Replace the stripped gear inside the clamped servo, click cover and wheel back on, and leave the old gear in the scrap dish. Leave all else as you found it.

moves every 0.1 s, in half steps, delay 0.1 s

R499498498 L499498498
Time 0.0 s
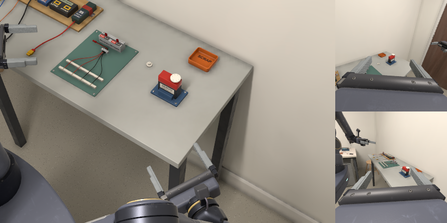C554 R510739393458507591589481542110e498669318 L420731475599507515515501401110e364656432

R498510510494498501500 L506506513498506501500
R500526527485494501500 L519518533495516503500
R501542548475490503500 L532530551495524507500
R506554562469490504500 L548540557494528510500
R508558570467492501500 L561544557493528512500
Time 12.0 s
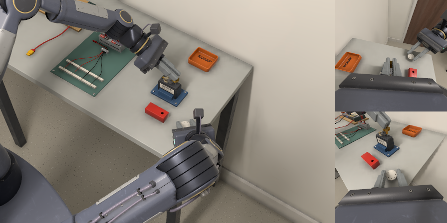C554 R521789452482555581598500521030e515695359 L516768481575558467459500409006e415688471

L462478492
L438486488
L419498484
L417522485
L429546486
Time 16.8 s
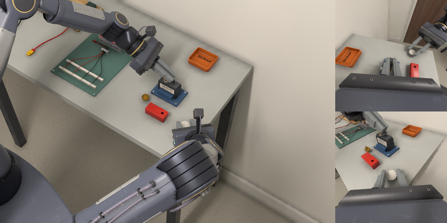C554 R521790453482555581598500521030e515695359 L513772483575558466459500409007e413691474

L495474498
L480474501
L459476502
L431486505
L410498508
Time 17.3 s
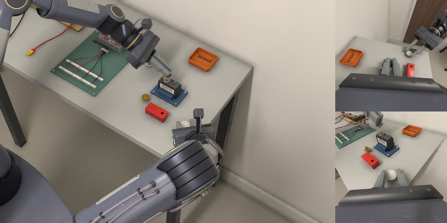C554 R521789453482555581598500521030e515695359 L507766483575558467459500409007e406685472

L404518509
L414538507
L444564503
L473582500
L490576498
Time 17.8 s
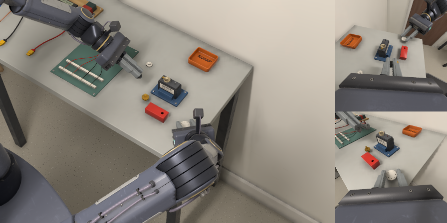C554 R521790453482555581598500521030e515695359 L486780486575558466459500409007e396689478

L497554499
L499532498
L499516498
L499506498
hold
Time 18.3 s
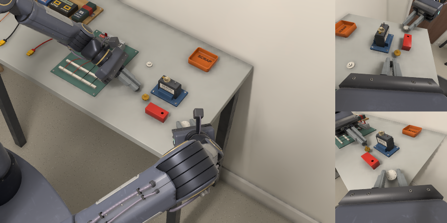C554 R521789453482555581598500521030e515695359 L486788486575558466459500409007e397695481

hold
L499500498502500499513
hold
hold
hold
hold
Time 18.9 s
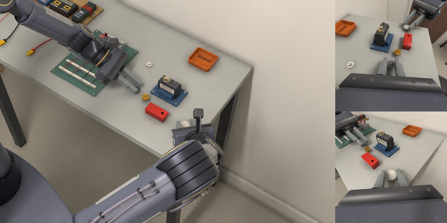C554 R521790453482555581598500521030e515695359 L486789486575558467459500409020e397695481

hold
L499486498
L499464498
L503440496
L512422497
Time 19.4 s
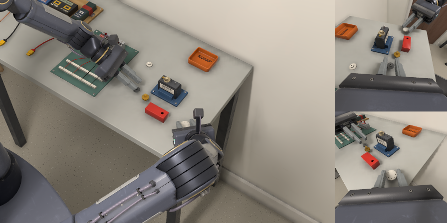C554 R521789453482555581598500521030e515695359 L486779486575558467459501409020e396690478

L534426497500500500503
L562450499
L581474498
L589490496
L573506495
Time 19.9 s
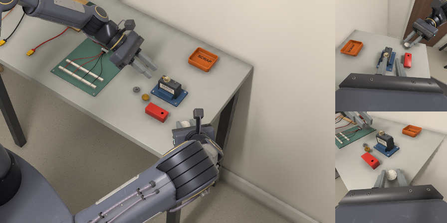C554 R521790453482555581598500521030e515695359 L503770485575558467459500409023e406687474

L543522497
L520524499
L506516499
L499508498
L497502499
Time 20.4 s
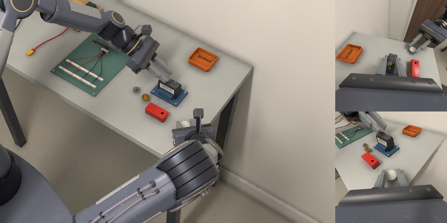C554 R521789453482555581598500521030e515695359 L510775485575558467459500409023e412692475

hold
hold
L499498498500500500477
hold
hold
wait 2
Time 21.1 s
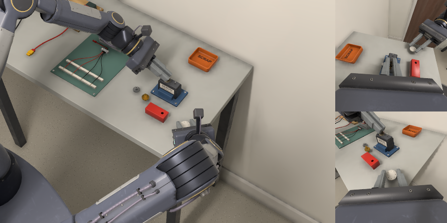C554 R521789453482555581598500521030e515695359 L510775485575558467459500409007e412693475

hold
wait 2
L497488499
L497478499
L499474498
L501476502500498500500
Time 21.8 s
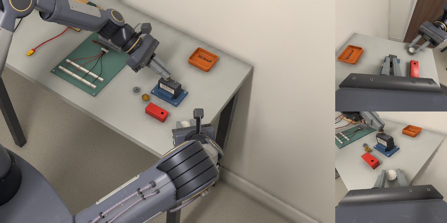C554 R521789453482555581598500521030e515695359 L510771485575558467459500409007e411690474

L513476514500492500500
L530478530499484498500
L551486550499478498500
L567494568499474498500
L575498577499470498500
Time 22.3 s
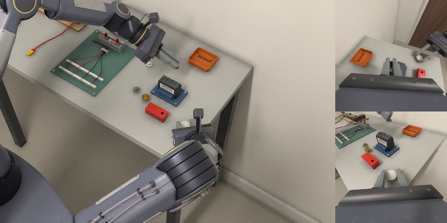C554 R521790453482555581598500521030e515695359 L522768498580557480476499403007e417693473

L575498577501470497500
L575502577501470497500
L573510576501468497500
L556536559501468497500
L536560542501466497500
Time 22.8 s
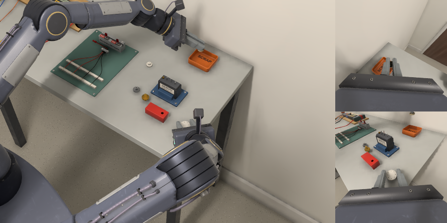C554 R521790453482555581598500521030e515695359 L540773517583555503504499400007e434708470

L516560523501474497500
L504548507502482499500
L496528502
hold
hold
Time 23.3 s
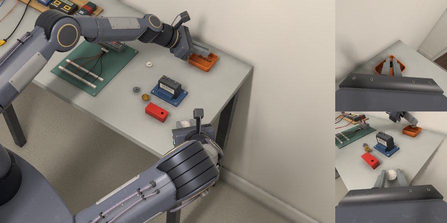C554 R521789452482555581598500521030e515695359 L542782519583555513516500401007e436714471

hold
L498520496
L498540496
L497536499
L499514498
